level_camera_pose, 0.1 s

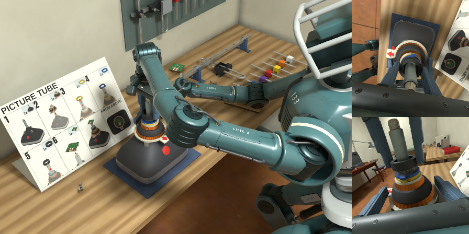R -87 843 997, -47 9 -88, -88 0 47, 106. L -91 781 991, 0 100 -1, -73 0 68, 49. Base. Camera 1759, -1 63 78, 100 1 0
R478711499453509412412500547106 L477695498500600499427500568049 B500500500

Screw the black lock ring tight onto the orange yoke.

R477711498453509412412500547106 L477696498500600499427500568045
